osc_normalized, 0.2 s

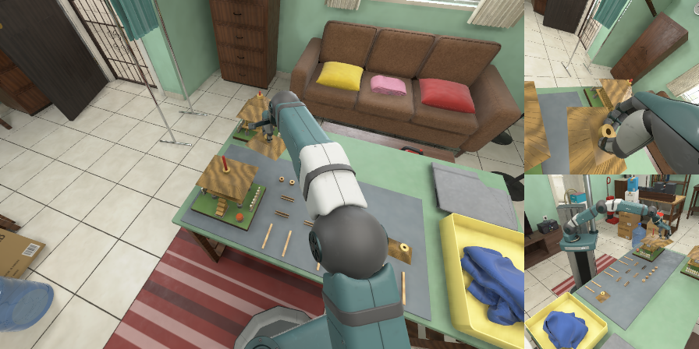R 158 756 278, -2 0 -100, 17 99 0, 20, tips 15 29 124, 24 64 125, 6 64 125. Base. Head 72 54. Camera -37 242 803, 18 55 -81, 95 -32 0

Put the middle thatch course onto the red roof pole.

[-0.014, -0.004, 0.011, 0.001, -0.001, 0.008, 0.90, 0.000, 0.000, 0.000, 0.000, 0.000, 0.000, 0.000, 0.000, 0.000, 0.000, 0.000, 0.002, 0.000, 0.000]
